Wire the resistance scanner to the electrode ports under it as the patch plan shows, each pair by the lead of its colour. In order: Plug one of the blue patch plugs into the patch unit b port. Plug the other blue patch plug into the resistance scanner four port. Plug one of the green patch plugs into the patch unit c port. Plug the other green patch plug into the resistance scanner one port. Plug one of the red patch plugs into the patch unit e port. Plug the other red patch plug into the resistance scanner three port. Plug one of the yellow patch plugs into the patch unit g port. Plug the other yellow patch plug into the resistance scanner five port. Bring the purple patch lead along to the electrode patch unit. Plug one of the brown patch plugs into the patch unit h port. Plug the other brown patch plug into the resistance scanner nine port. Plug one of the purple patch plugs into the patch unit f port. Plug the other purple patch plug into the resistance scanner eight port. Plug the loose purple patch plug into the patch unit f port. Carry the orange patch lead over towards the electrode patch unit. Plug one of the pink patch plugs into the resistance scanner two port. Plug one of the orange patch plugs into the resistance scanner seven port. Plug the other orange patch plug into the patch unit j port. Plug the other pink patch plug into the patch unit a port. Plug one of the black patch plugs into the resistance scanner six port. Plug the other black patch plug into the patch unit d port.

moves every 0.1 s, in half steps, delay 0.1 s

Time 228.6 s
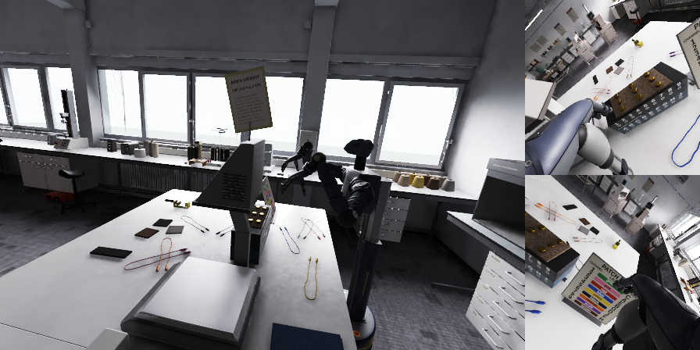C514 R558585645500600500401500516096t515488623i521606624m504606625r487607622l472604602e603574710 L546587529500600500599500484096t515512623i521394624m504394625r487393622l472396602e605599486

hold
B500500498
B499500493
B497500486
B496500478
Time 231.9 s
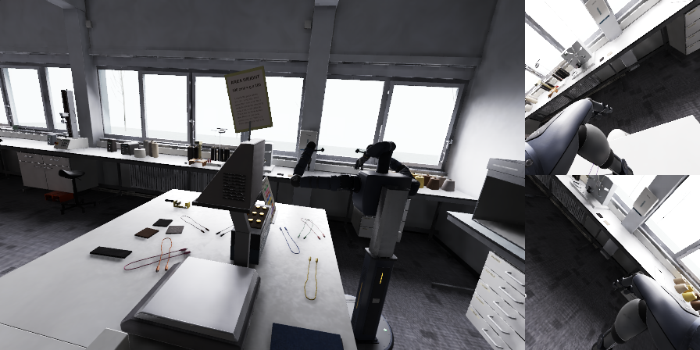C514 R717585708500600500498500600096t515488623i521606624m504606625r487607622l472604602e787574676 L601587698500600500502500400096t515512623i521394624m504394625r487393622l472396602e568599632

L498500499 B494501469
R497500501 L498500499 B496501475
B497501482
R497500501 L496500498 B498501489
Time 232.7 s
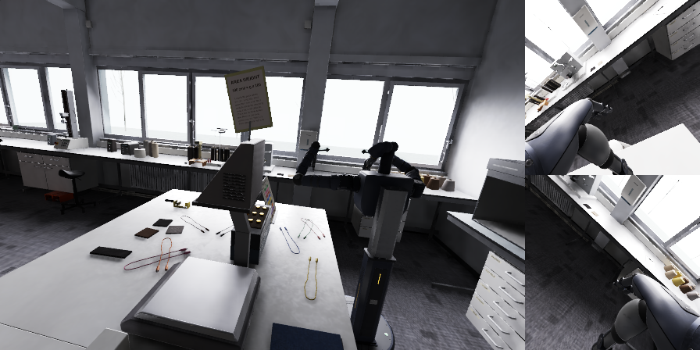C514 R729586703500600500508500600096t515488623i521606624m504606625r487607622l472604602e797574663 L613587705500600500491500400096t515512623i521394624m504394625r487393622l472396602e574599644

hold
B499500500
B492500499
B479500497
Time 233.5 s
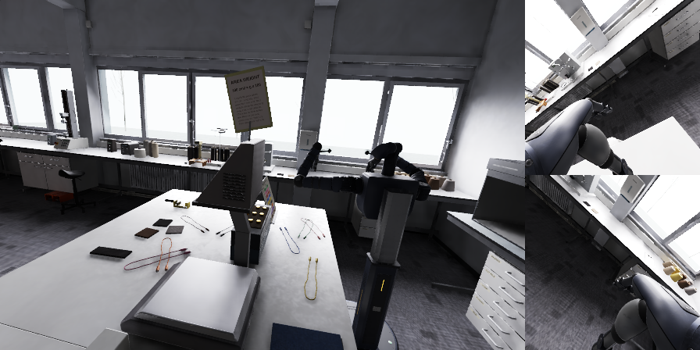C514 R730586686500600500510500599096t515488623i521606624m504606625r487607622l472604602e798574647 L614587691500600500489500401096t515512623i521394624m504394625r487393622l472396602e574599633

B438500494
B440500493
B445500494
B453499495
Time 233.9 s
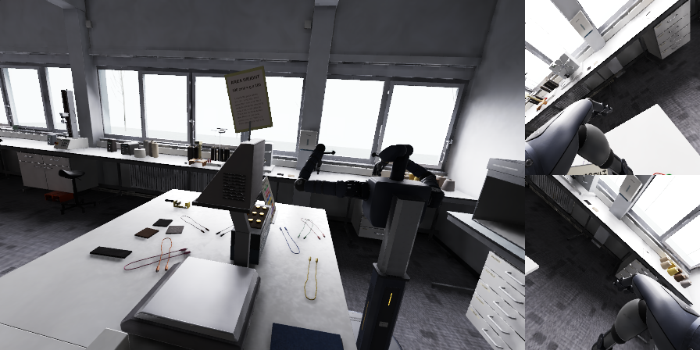C514 R730585658500600500512500599096t515488623i521606624m504606625r487607622l472604602e796574619 L614587665500600500487500401096t515512623i521394624m504394625r487393622l472396602e573599609

B463499496
B475499496
hold
B498499501
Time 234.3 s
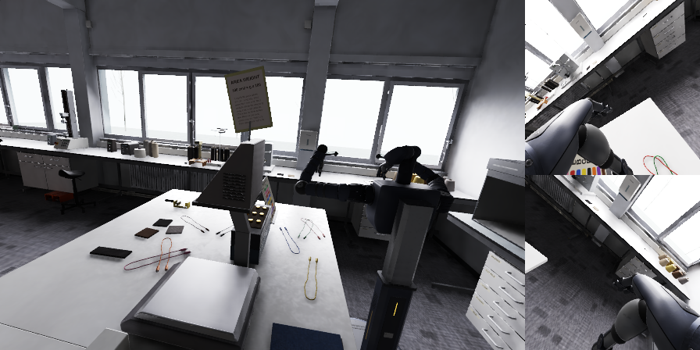C514 R728585643500600501513499599096t515488623i521606624m504606625r487607622l472604602e795574602 L613587651500600501487501401096t515512623i521394624m504394625r487393622l472396602e572599593

B501499506
B501499514
B500499523
L495496491 B500499530
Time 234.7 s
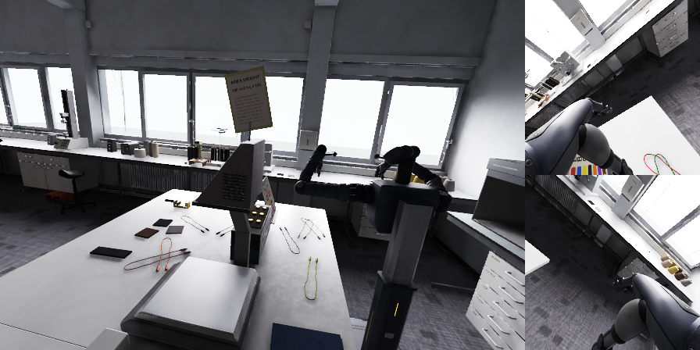C514 R726586647500600500510500599096t515488623i521606624m504606625r487607622l472604602e793574603 L610587651500600500490500401096t515512623i521394624m504394625r487393622l472396602e570599591

R495498496 B500499536
B500499543
R500502504 L500502504 B500499549
B500499554
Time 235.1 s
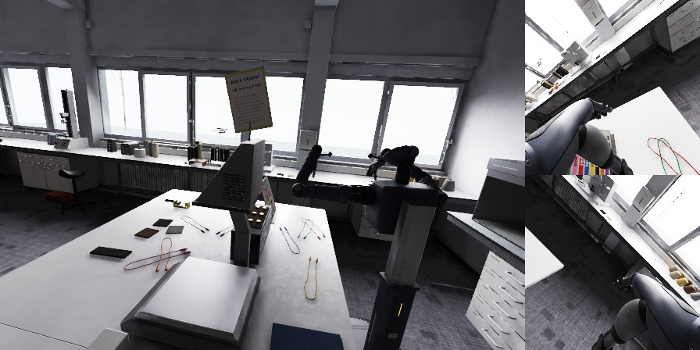C514 R710586649500600500498500600096t515488623i521606624m504606625r487607622l472604602e784574614 L595587639500600500501500400096t515512623i521394624m504394625r487393622l472396602e563599577

R498498496 L498500496 B500499559
B500499564
B500499569
B500499573
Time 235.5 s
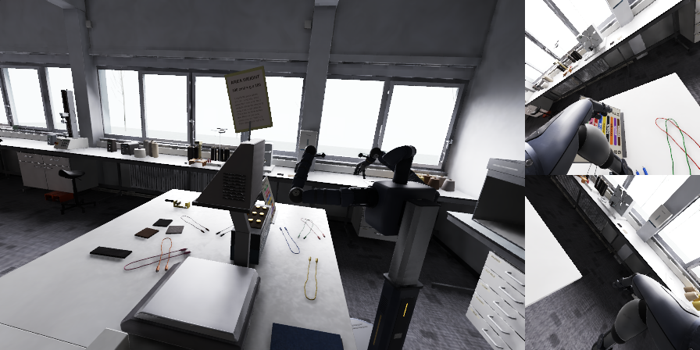C514 R687585649500600500480500598096t515488623i521606624m504606625r487607622l472604602e766574628 L575587619500600500520500402096t515512623i521394624m504394625r487393622l472396602e556599553

R499500501 L500500500 B501499576
B501499578
B500499581
B500499583
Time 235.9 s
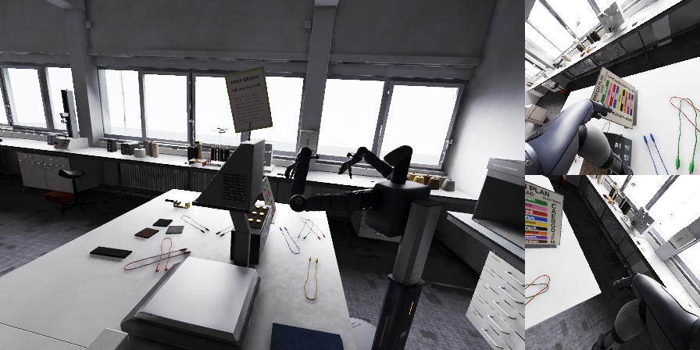C514 R657586645500600500458500591096t515488623i521606624m504606625r487607622l472604602e740574642 L555587589500600500542500409096t515512623i521394624m504394625r487393622l472396602e552599521

B500499584
B501499584
B501499584
B501499584
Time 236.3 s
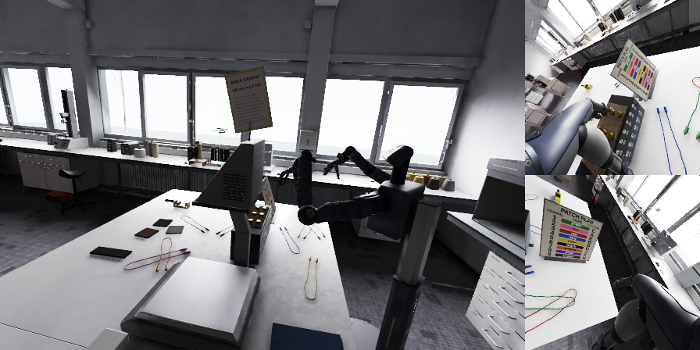C514 R627585631500600500436500577096t515488623i521606624m504606625r487607622l472604602e708574650 L543587551500600500564500423096t515512623i521394624m504394625r487393622l472396602e558599485

L502500499 B500499583
B501499580
B501499578
B501499575
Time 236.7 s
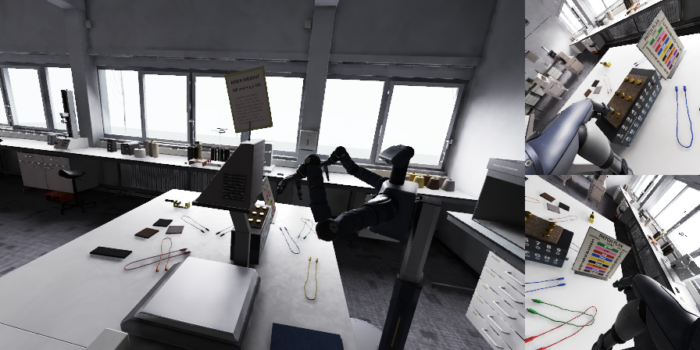C514 R602585612500600500419500559096t515488623i521606624m504606625r487607622l472604602e676574650 L541587514500600500581500441096t515512623i521394624m504394625r487393622l472396602e571599452

B501499572
R502500502 B501499567
B500499563
B500499558
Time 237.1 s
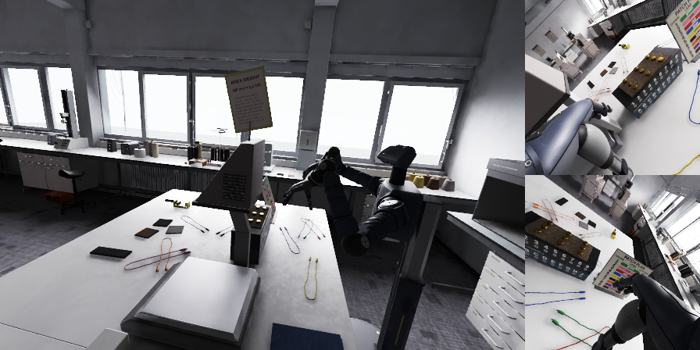C514 R585586591500600500408500540096t515488623i521606624m504606625r487607622l472604602e649574643 L546587481500600500591500459096t515512623i521394624m504394625r487393622l472396602e589599427

L502498500 B501499552
B501499546
L499500506 B501499541
R501500504 B501499535
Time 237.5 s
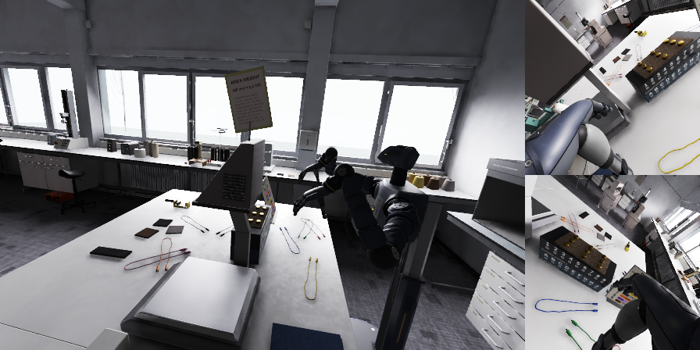C514 R577586573500600500403500526096t515488623i521606624m504606625r487607622l472604602e630574634 L554587459500600500597500474096t515512623i521394624m504394625r487393622l472396602e606599412

B501499528
B501499521
B501499514
L499498504 B500499507
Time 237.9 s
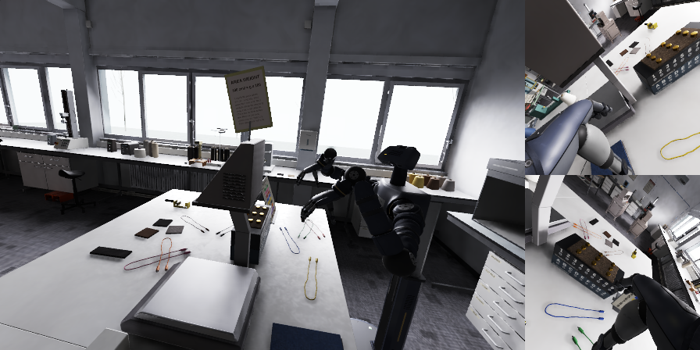C514 R573585564500600500402500518096t515488623i521606624m504606625r487607622l472604602e620574628 L559587449500600500598500482096t515512623i521394624m504394625r487393622l472396602e616599405

hold
R501500503
R501500503
hold
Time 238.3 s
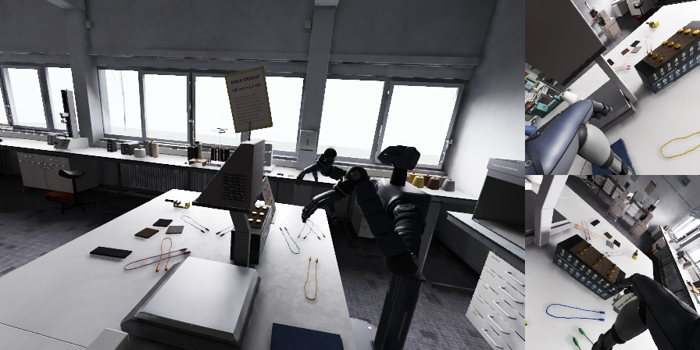C514 R573585563500600500402500517096t515488623i521606624m504606625r487607622l472604602e619574628 L560587448500600500598500482096t515512623i521394624m504394625r487393622l472396602e617599404

hold
B500500500
Lm500502500
Li498500500m500519499r500511501l500502501
Li496500500m500544485r500542494l502524507
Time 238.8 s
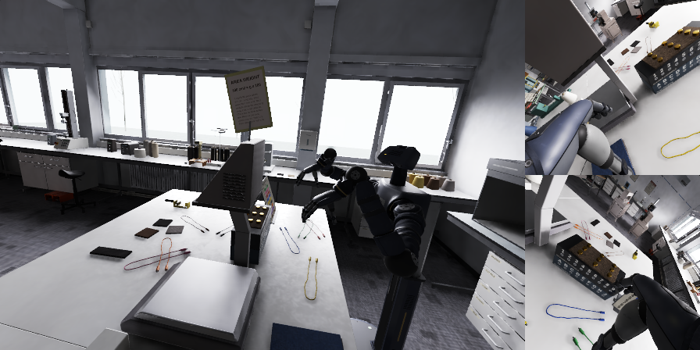C514 R573586563500600500402500517096t515488623i521606624m504606625r487607622l472604602e619574628 L560587448500600500598500482096t515512623i521394624m504394625r487393622l472396602e617599404

Li495500500m501555462r502563467l506554496
Lm502540457r503550448l507561468
Li498500500m502517469l505538455
Lm501504488l501511465
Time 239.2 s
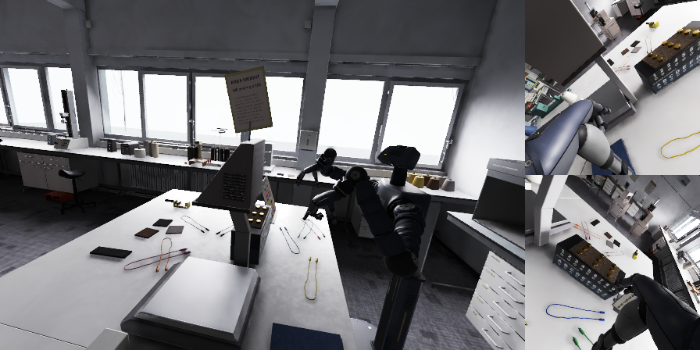C514 R573586563500600500402500517096t515488623i521606624m504606625r487607622l472604602e619574628 L560587448500600500598500482072t515512623i516396624m505455585r490460580l478459586e617599404

Lm500501494l500500486
Lm500500496r500500495l501500495
Rm500498500 Ll501499497
Ri498500500m500481499r500489501l500498501 Lm500500498r500500498l501500498
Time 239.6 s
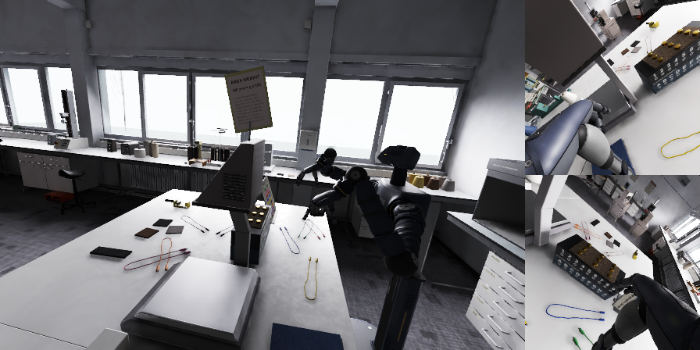C514 R573586563500600500402500517096t515488623i521606624m504606625r487607622l472604602e619574628 L560587448500600500598500482072t515512623i515394624m506456575r490460568l479462562e617599404

Ri496500500m500456485r500458494l502476507 Lr500500499l500499499
Ri495500500m502445462r502437467l506446496
Rm502460456r503450448l507439468
Ri498500500l505462455
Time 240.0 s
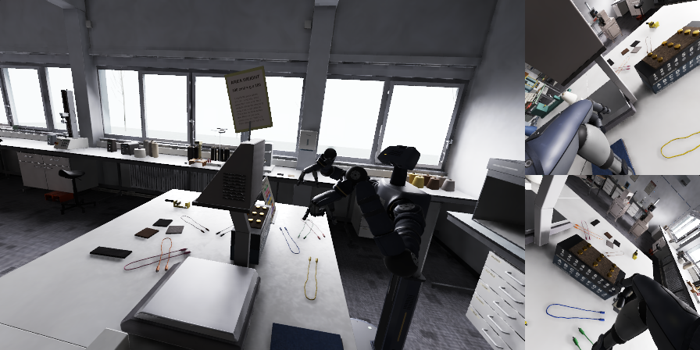C514 R573586563500600500402500517076t515488623i517605624m505552599r488550602l476562605e619574628 L560587448500600500598500482072t515512623i515394624m506456574r490460566l479461560e617599404

Rl501489465
Rm500499494l500500486
Rm500500495r500501495l501500495
R500504500l501501497 L500504500
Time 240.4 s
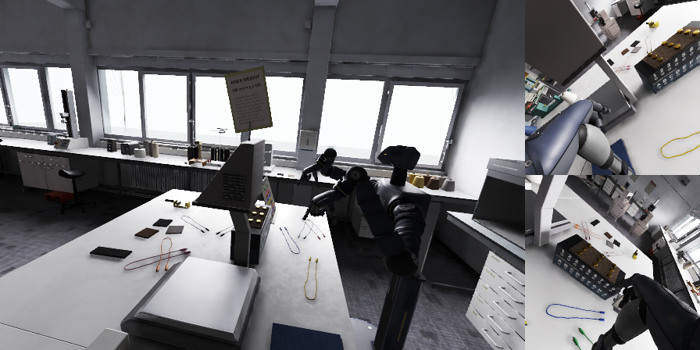C514 R573586563500600500402500517072t515488623i515605624m506543577r490539570l478538563e619574628 L560587448500600500598500482072t515512623i515394624m506456574r490460566l479461560e617599404

R500516500l500501497e500516500 L500516500e500516500
R500532500l500501499e500534500 L500532500e500534500
R500546500e500546500 L500546500e503544499
R500552500e501548503 L500552500e506546496
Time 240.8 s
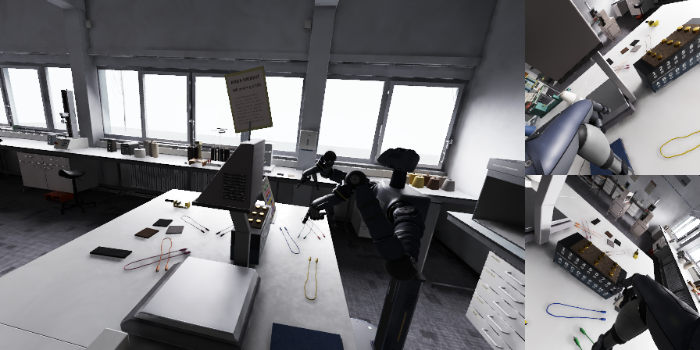C514 R573591563500600500402500517072t515488623i515606624m506544574r490541566l479539560e619578628 L560592448500600500598500482072t515512623i515394624m506456574r490460566l479461560e617603404

R500552500e501548503 L500552500e505546498
R502542501e500542500 L502542501e500542500
R502538501e500540500 L502538501e497540501
R500540500e500542500 L500540500e497542501
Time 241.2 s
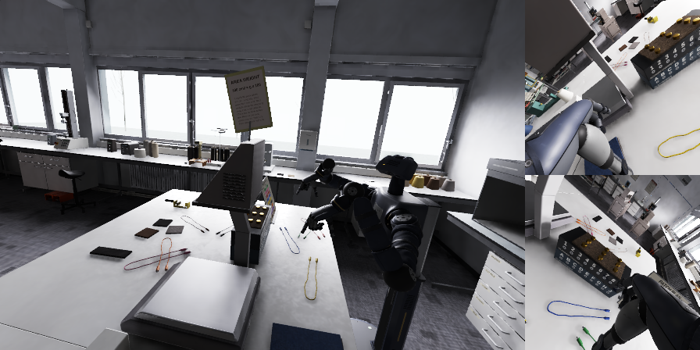C514 R573601563500600500402500517072t515488623i515606624m506544574r490541566l479539560e619588628 L560603448500600500598500482072t515512623i515394624m506456574r490460566l479461560e618613403

R499542502e500544500 L500542500e497544501
R500536500e499540497 L500536500e494542504
R500522500e499526497 L500522500e492528505
hold
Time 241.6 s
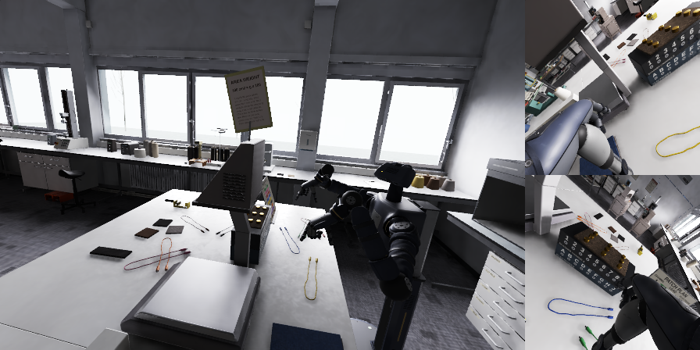C514 R573610563500600500402500517072t515488623i515606624m506544574r490541566l479539560e619598628 L560611448500600500598500482072t515512623i515394624m506456574r490460566l479461560e618622404

hold
hold
hold
hold
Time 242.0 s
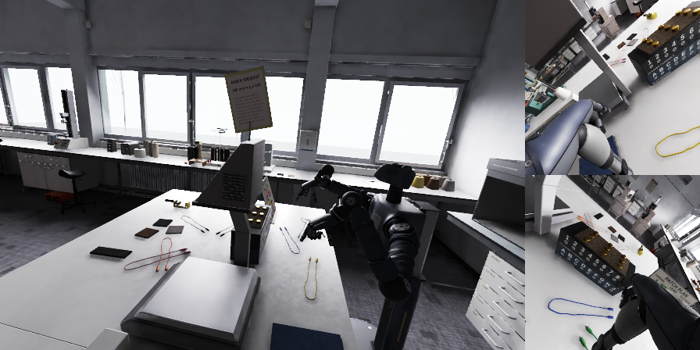C514 R573610563500600500402500517072t515488623i515606624m506544574r490541566l479539560e619599628 L560611448500600500598500482072t515512623i515394624m506456574r490460566l479461560e617624404

hold
L497500501499500502500
L495498502496502505500
L490496505495504509500e500494500
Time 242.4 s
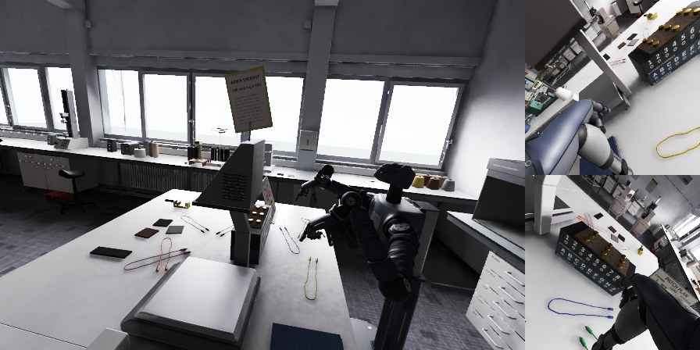C514 R573610563500600500402500517072t515488623i515606624m506544574r490541566l479539560e619599628 L559611448499600499598501482072t515512623i515394624m506456574r490460566l479461560e617624404

L485494507493506512500e503492497
L479492509489508517500e504492495
L474490512485508522500e504488495
L470486512482510525500e504486495
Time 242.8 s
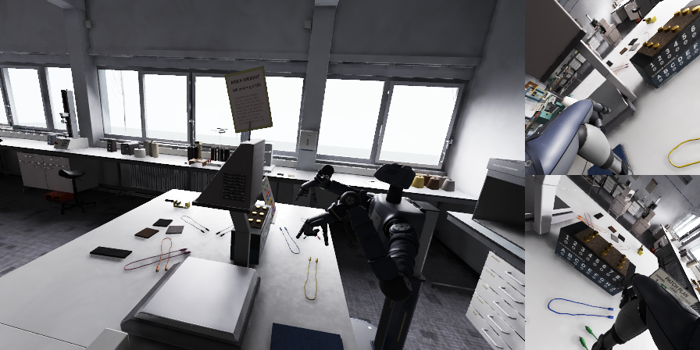C514 R573610563500600500402500517072t515488623i515606624m506544574r490541566l479539560e619599628 L555610450488599493597510477072t515512623i515394624m506456574r490460566l479461560e617622404

L469482514479514528500e507482494
L468480516475516531500e507486494
L465478519472518534500e510484491
L465476523467522537500e510484491
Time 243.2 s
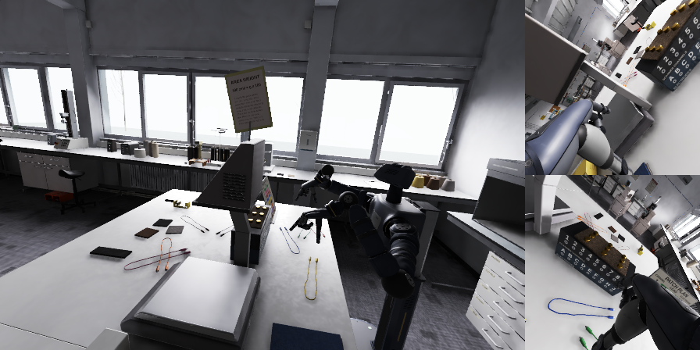C514 R573610563500600500402500517072t515488623i515606624m506544574r490541566l479539560e619599628 L547605452466591478590525464072t515512623i515394624m506456574r490460566l479461560e618619403

L469474527464524540500e512484490
L471472532458526542500e516480487
L476468536455530545500e518480487
L479468539452532546500e518482486
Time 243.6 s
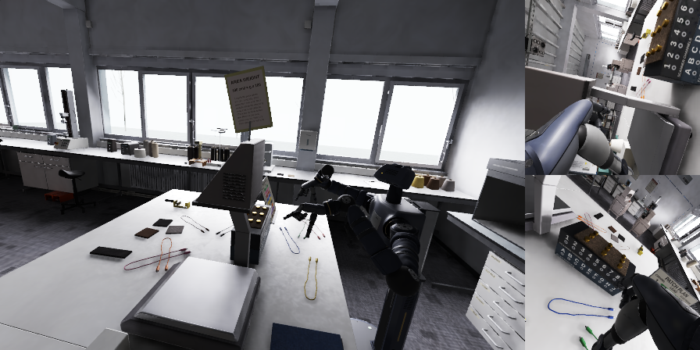C514 R573610564500600500402500517072t515488623i515606624m506544574r490541566l479539560e619599628 L539598458436568463571535439072t515512623i515394624m506456574r490460566l479461560e620615401

L484470537452532548500e523488485
L487472534452532548500e526492482
L492474527452530546500e529496481
Re500502500 L496472522452530548500e532494482
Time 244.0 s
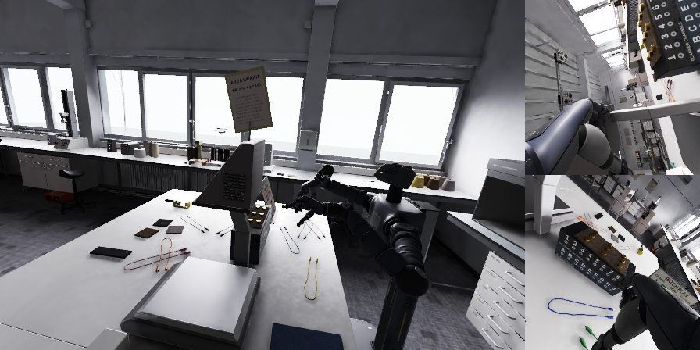C514 R573610564500600500402500517072t515488623i515606624m506544574r490541566l479539560e619599628 L534590466410526464542527414072t515512623i515394624m506456574r490460566l479461560e625612398

L502472518451528550500e537496482
L509472516450526552500e536498484
L515474516448526551500
L522478515443526553500
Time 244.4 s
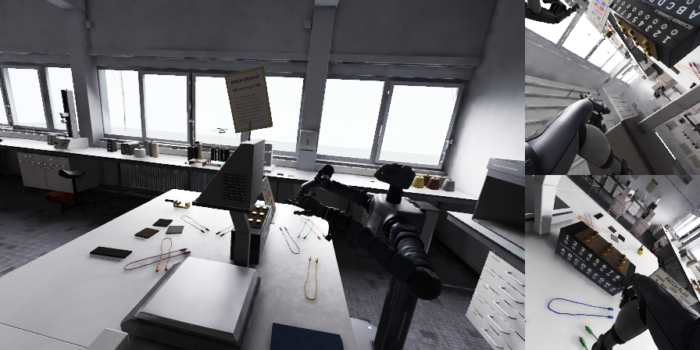C514 R573610563500600500402500517072t515488623i515606624m506544574r490541566l479539560e619599628 L535582471404479482517503402072t515512623i515394624m506456574r490460566l479461560e632611395

L528490515440526552500
L535506515436526550500
L541526516433528547500
L543548512431528542500
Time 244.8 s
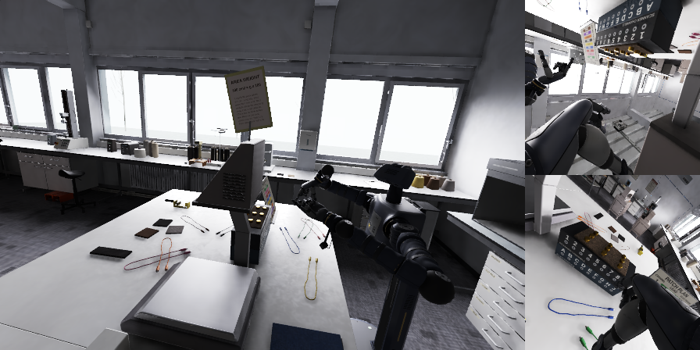C514 R573610563500600500402500517072t515488623i515606624m506544574r490541566l479539560e619599628 L542580475419444519505461408072t515512623i515394624m506456574r490460566l479461560e639612392

L547566507427528539500
L550586504423530535500
L555596502421534534500
L559598503418536535500
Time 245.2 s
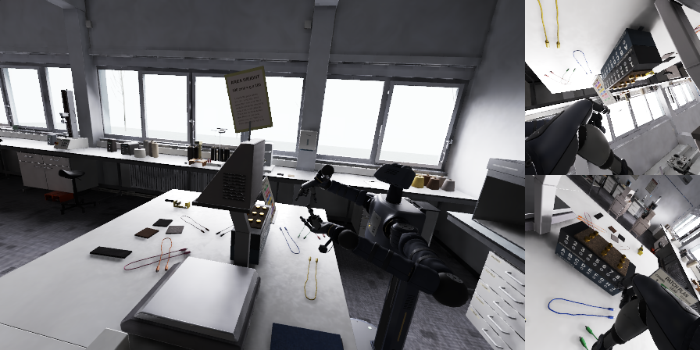C514 R573610563500600500402500517072t515488623i515606624m506544574r490541566l479539560e619599628 L554596479446448566506419442072t515512623i515394624m506456574r490460566l479461560e648611389

L555590508419536538500
L548574510423534539500e497504501
L538562506427532539500e491506501
L529556498431530540500e489504502
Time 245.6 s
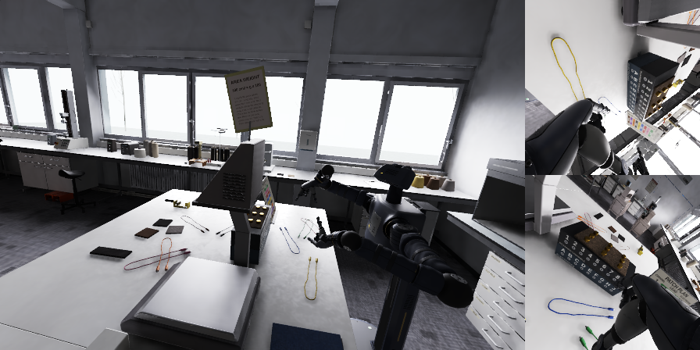C514 R573610563500600500402500517072t515488623i515606624m506544574r490541566l479539560e619599628 L567617481478487597525403493072t515512623i515394624m506456574r490460566l479461560e650611389

L519550488434526539500
L511544476435522535500
L503536469439518532500
L496528464442516529500
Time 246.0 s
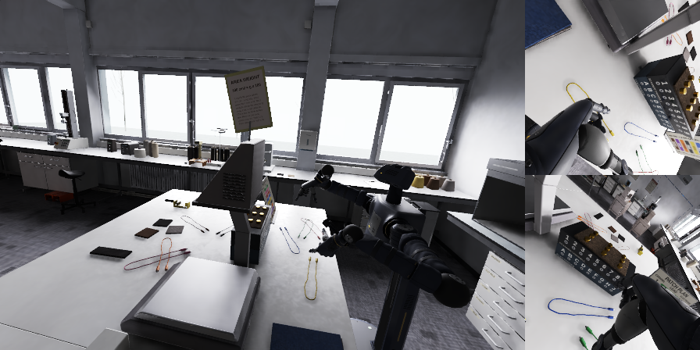C514 R573610563500600500402500517072t515488623i515606624m506544574r490541566l479539560e619599627 L571629477494532595553421530072t515512623i515394624m506456574r490460566l479461560e649612389

L492520460445512526500
L488512457448508525500
L488506459451506522500e493494502
L489500462456506520500e495492502
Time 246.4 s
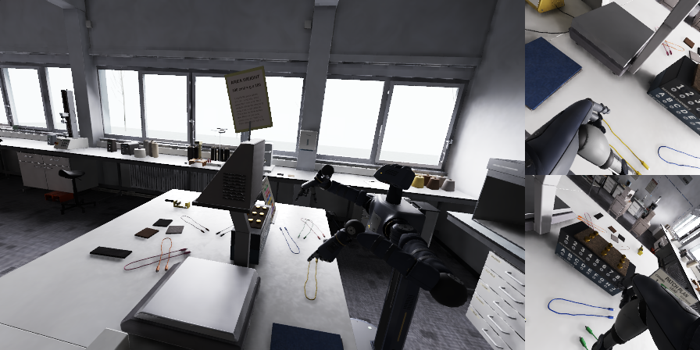C514 R573610563500600500402500517072t515488623i515606624m506544574r490541566l479539560e619599627 L569634467491566575569450552072t515512623i515394624m506456574r490460566l479461560e647612389

L488496463461504517500e497494501
L489492466466500515500e497498501
L491490469472500513500e497498501
L493490474476500512500e497502501
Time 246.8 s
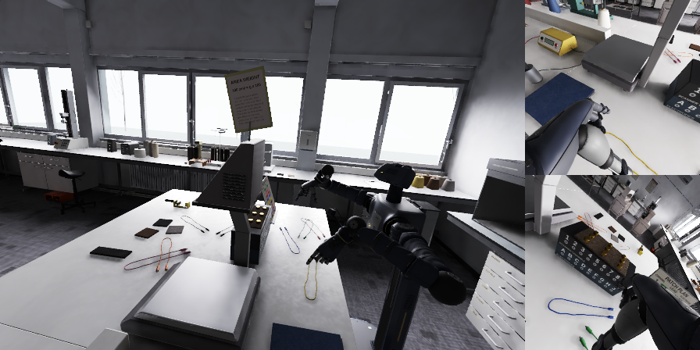C514 R573610563500600500402500517072t515488623i515606624m506544574r490541566l479539560e619599628 L566634458483582554575475561072t515512623i515394624m506456574r490460566l479461560e646610390

L495490479481500510500e496504500
L495492485486498508500e496502500
L495494490490498505500e496500500
Le497498501
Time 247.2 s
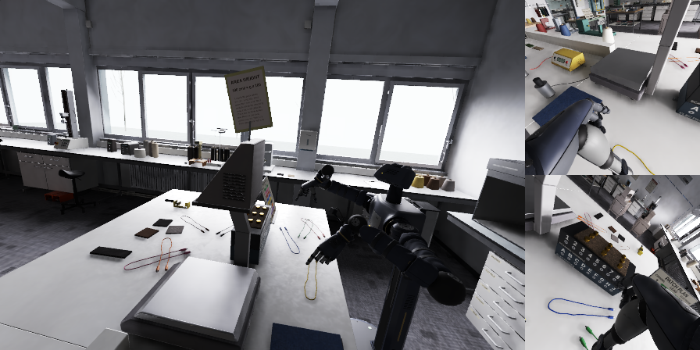C514 R573610563500600500402500517072t515488623i515606624m506544574r490541566l479539560e619599628 L564632454477587543576489564072t515512623i515394624m506456574r490460566l479461560e646611390

hold
hold
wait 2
R498500499
R494498500500498504500
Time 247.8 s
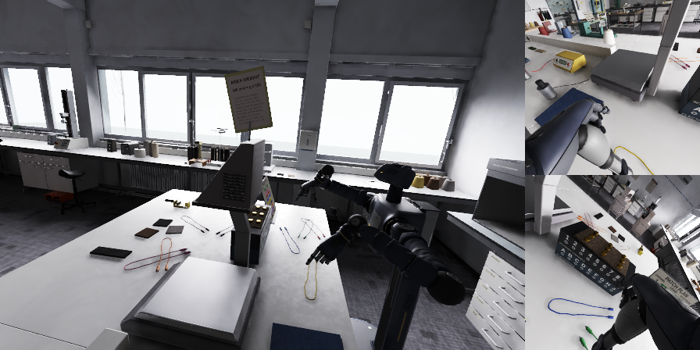C514 R573610563500600500402500517072t515488623i515606624m506544574r490541566l479539560e619599628 L564632453477588542576490564072t515512623i515394624m506456574r490460566l479461560e645610390

R487496499499494508500
R483494500500492511500
R477492500501490513500
R470490499502486518500e510496512
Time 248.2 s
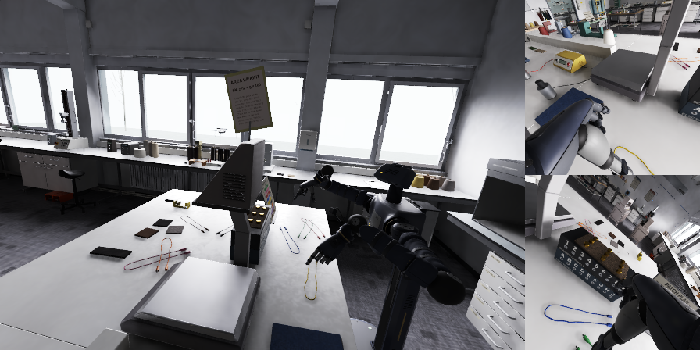C514 R569609563494600500401494513072t515488623i515606624m506544574r490541566l479539560e619599628 L564632453477588542576490564072t515512623i515394624m506456574r490460566l479461560e645610390

R464486499504484523500
R461480500505482527500
R459478501508480531500e511504515
R456472503511478534500e514500518
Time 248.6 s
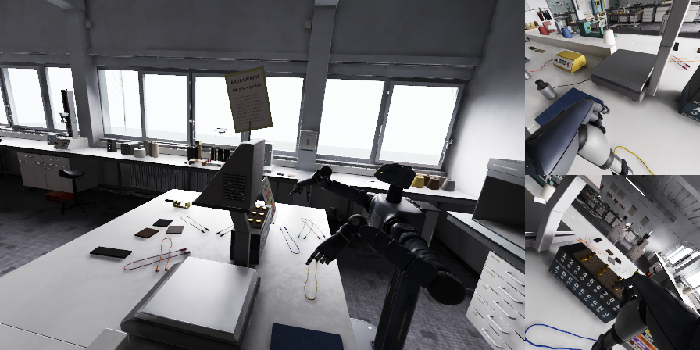C514 R560605563476597501403476500072t515488623i515606624m506544574r490541566l479539560e621599631 L564632453477588542576490564072t515512623i515394624m506456574r490460566l479461560e645610390

R456466504514476537500e514504518
R457462505519474541500e517504522
R460458504523472545500e519504522
R464452504528470549500e521504523
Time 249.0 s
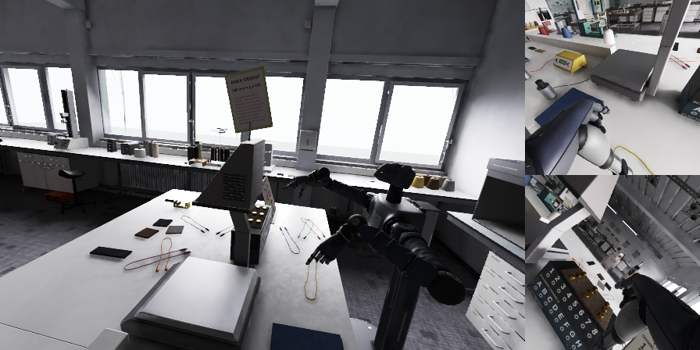C514 R550597564449586506416451478072t515488623i515606624m506544574r490541566l479539560e624600635 L564632453477588542576490564072t515512623i515394624m506456574r490460566l479461560e645610390

R469448503536470552500e521506523
R476446502541470554500e520506520
R485448501545472556500e523508524
R495450496550472560500e525508524
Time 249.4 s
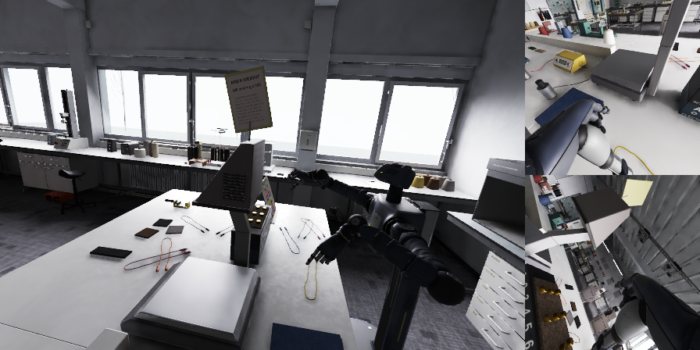C514 R542585565418556512447435445072t515488623i515606624m506544574r490541566l479539560e629600639 L564632453477588542576490564072t515512623i515394624m506456574r490460566l479461560e645610390

R505454491556470562500e529506526
R517458489559472563500
R529464485565474565500
R541476481572474568500
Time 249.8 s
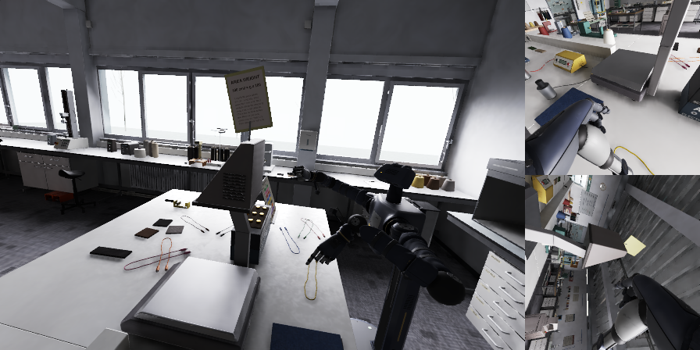C514 R544573563401508507490453412072t515488623i515606624m506544574r490541566l479539560e635601645 L564632453477588542576490564072t515512623i515394624m506456574r490460566l479461560e645610390

R552486481579476573500
R562500483585478575500
R571516487590480577500
R576532492596480579500
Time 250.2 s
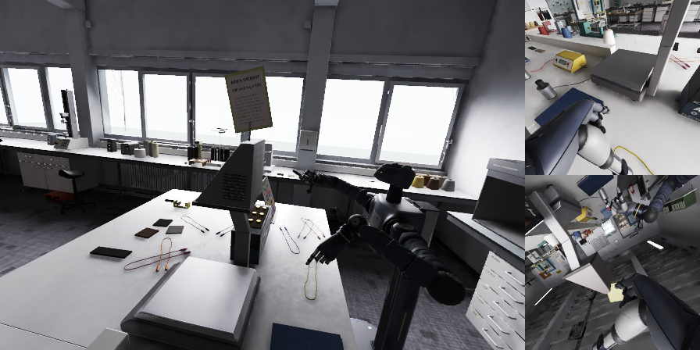C514 R556569557412458479516516403072t515488623i515606624m506544574r490541566l479539560e643601651 L564632453477588542576490564072t515512623i515394624m506456574r490460566l479461560e645610390

R574550502599482578500e558486526
R567566515597486571500e559492525
R558576528595488564500e560496523
R546582541593488559500e558492518
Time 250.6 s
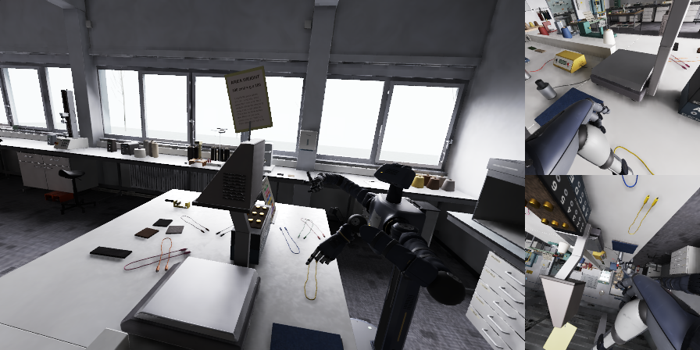C514 R573581557446450432496581442072t515488623i515606624m506544574r490541566l479539560e656599657 L564632453477588542576490564072t515512623i515394624m506456574r490460566l479461560e645610390

R538586553592488552500
R533586566590490545500
R526584578588492538500
R520578589584492532500e550502508
